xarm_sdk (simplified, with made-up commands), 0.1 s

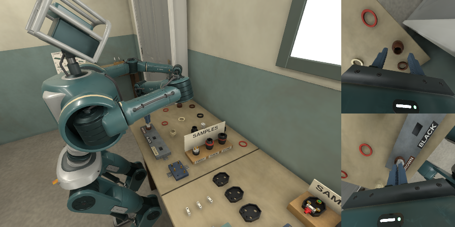R 282 95 75, 0 1 -100, -77 -64 0, 4. L 572 260 66, 1 0 -100, 87 50 0, 56. Base. Camera 103 -684 598, 33 79 -53, 90 -43 -8
right.set_servo_cartesian([282.0, 95.2, 74.9, -179.8, 0.3, -50.0])
right.set_gripper_position(30)
left.set_servo_cartesian([572.2, 260.0, 66.1, 179.8, 0.2, 119.8])
left.set_gripper_position(430)
base.move(0.0, 0.0, 0.0)

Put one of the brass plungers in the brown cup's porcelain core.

right.set_servo_cartesian([282.0, 95.1, 70.5, -179.8, 0.3, -50.0])
right.set_gripper_position(0)
left.set_servo_cartesian([572.2, 260.1, 66.2, 179.8, 0.2, 119.8])
base.move(-0.2, 0.0, 0.0)
